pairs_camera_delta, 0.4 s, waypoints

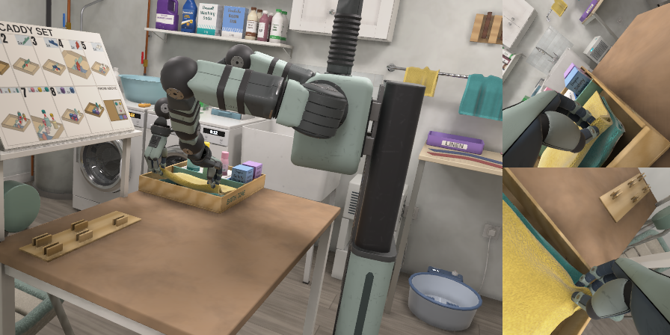R -297 8 1435, 5 79 61, -44 57 -70, 0, tips 17 36 102, 21 51 105, 4 45 103, -8 35 50. L -116 54 1357, -3 90 43, -44 37 -82, 2, tips 13 -36 102, 17 -50 105, 3 -51 105, -10 -47 102. Base. Camera 480, 12 -96 -25

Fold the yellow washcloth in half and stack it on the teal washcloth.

R: position x=-1 y=-15 z=-15 grip=+20 thumb thumb_x=-4 thumb_y=-14 thumb_z=+3 index index_x=-1 index_y=+5 index_z=+0 middle middle_x=+2 middle_y=+11 middle_z=+3 ring ring_x=+0 ring_y=-1 ring_z=+5 | L: position x=+1 y=-18 z=-7 grip=+17 thumb thumb_x=+0 thumb_y=+14 thumb_z=+3 index index_x=+1 index_y=-6 index_z=+0 middle middle_x=+0 middle_y=-5 middle_z=+0 ring ring_x=+0 ring_y=-9 ring_z=+0 | base forward=+0 left=+0 turn_left=+0.0
